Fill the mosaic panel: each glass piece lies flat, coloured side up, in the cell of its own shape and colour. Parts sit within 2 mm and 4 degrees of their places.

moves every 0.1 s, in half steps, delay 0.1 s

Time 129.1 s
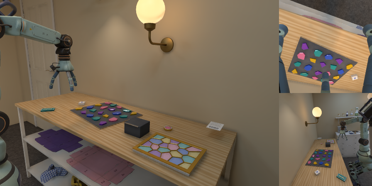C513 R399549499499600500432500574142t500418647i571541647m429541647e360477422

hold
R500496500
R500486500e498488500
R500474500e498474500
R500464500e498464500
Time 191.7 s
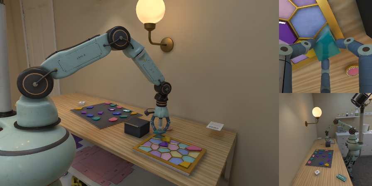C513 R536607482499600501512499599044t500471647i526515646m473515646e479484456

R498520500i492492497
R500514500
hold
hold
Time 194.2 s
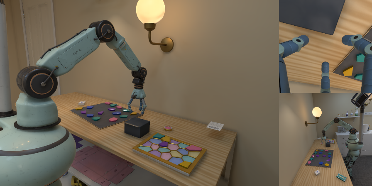C513 R502592527500600500432500573071t500456646i538521646m463521647e456475477

R430504594502450500500
R430508596502450500500
R433524589500458500500
R443542576502466500500
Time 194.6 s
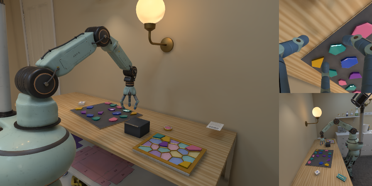C513 R484594551499600500408499538071t500456646i538521646m463521647e447483491

R464556549502480500500
R482558523
R495546507502498500500
R500530502
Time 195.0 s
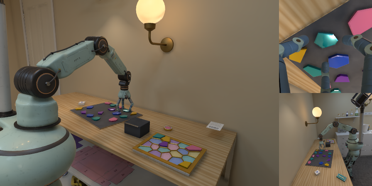C513 R477604560499600499404499526071t500456646i538521646m463521647e445491496

R502514500
R500506498
hold
hold
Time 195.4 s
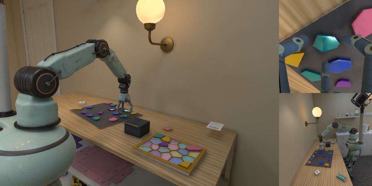C513 R477608560499600500403499526071t500456646i538521646m463521647e446494497

R500514500t500505500i496498500m504498500
R500528500500500498500
R500532500m504498500
R500528500t500504500i496498500m505497500
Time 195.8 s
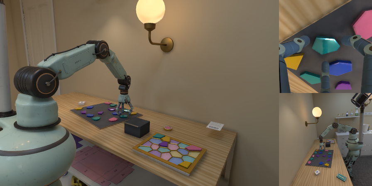C513 R477611560499600500403499526065t500460646i535520646m465520647e446496498

R500518500t500504500i496498500
Rt500504500i496498500m505497500
Rt500504500i496498500m505497500
Rt500504500i496498500m505497500
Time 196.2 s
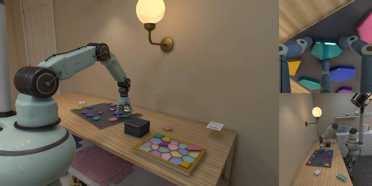C513 R477615560500600500403500526054t500465646i531518646m470517647e446498498

Rt500504500i496498500m505497500
Rt500504501i496498501m505497500
Rt500499500i500499500m501500499
Rt500503499i496497499m505497498
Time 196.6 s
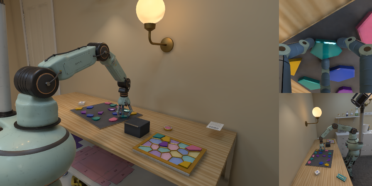C513 R477615560500600500403500526047t500468647i528517647m474515647e446498498

Rt500506497i491495496m509495496
Rt500509497i489494496m512493496
Rm511494496
hold
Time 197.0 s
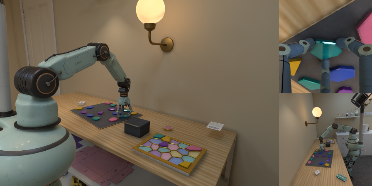C513 R477615560500600500403500526045t500469646i527516646m475514646e446498498

R500496500
R500478500
R500454500500502500500
R503426494500512500500
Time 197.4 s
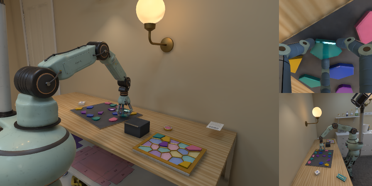C513 R477612560500600500403500526045t500469646i527516646m475514646e446497498

R506408485498526500500
R520420461500548500500
R534444439500566500500
R540472425500572500500
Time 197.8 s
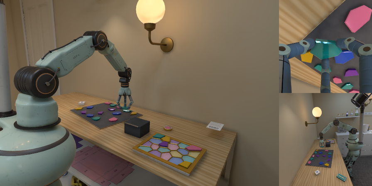C513 R480595554500600501414500551045t500469646i527516646m475514646e445484492

R543490422500574500500
R543498422500576502500
R543500420500576502500
R543502420500576500500
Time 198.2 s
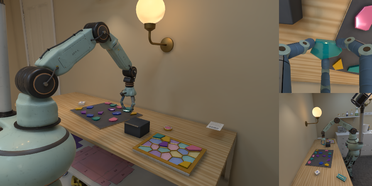C513 R490592537500600501456499590045t500469646i527516646m475514646e449475483

R543500422500574500500
R543500422500574500500
R543500420498574500500
R543500420498574500500
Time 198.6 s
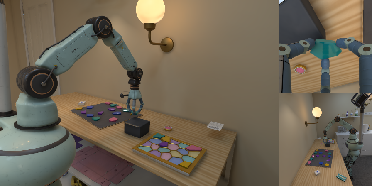C513 R500593517500600501519499598045t500469646i527516646m475514646e456469472

R543500420500576500500
R541500421500574500500
R543500422500574502500i490494497m509494497
R543498422500574502500
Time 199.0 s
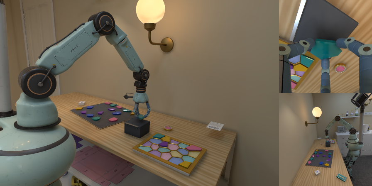C513 R509593501500600501564499577045t500469646i527516646m475514646e459467465

R543498422500574500500
R543500420500576500500
R541500421500574500500
R543500422498574500500
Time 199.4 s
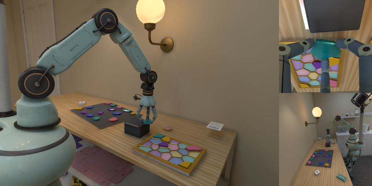C513 R518593484500600501596500529045t500469646i526516646m474514646e465466456

R543500422498574500500
R543502420500576500500
R543504418500574500500
R546514414500566502500i491493497
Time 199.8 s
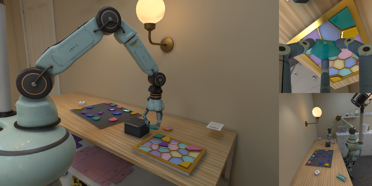C513 R529593464500600501594501466045t500469646i526516646m474514646e471467445

R548528414500556500500
R537544431498534500500
R523554455498514500500
R511548480
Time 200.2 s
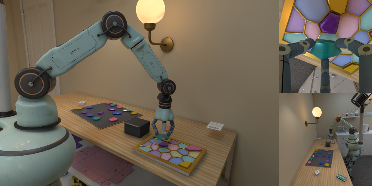C513 R536601450499600501581501442045t500469646i527515646m474514646e478472439

R503532496
R500516500
hold
hold
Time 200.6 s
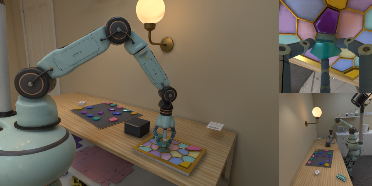C513 R537607448499600501581501441045t500468646i527515646m474514646e482478438

hold
R500510500500498500500
R500520500
R502524500
R502522500
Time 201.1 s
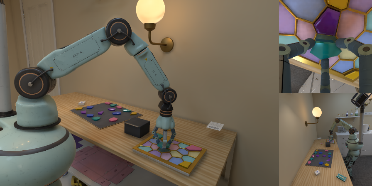C513 R537609448499600501581501442045t500468646i527515646m474514646e482479439

R500512500
hold
hold
R500500500
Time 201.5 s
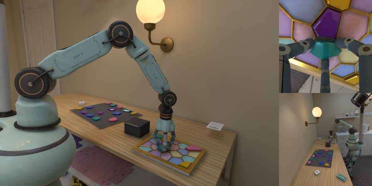C513 R538612448499600501581501442045t500468646i527515646m474514646e484481439

Rt500506498i493495497m508496497
R500502500t500502499i498498499m503499499
R500504500t500499500i501501500m499500500
R500504500t500497500i503502500m497502500
Rt500495500i504503500m495502500
R500494500t500489500i509505500m488507500
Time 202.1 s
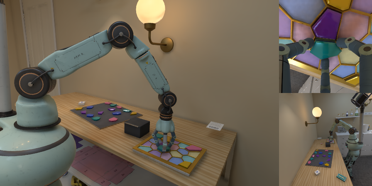C513 R538612448499600501581501442049t500466646i529516646m473515646e484482439

R500484500t500492500m491506500
R500466500i505503500
R498448502
R484428514500498500500
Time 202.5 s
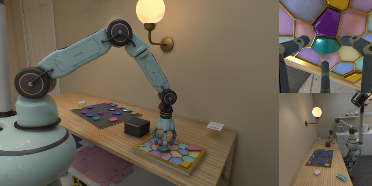C513 R538609448500600501581501442068t500458646i536521646m464521647e482479439

R465418531500494500500
R439442555500488500500
R419472574500486500500
R412492581500484502500
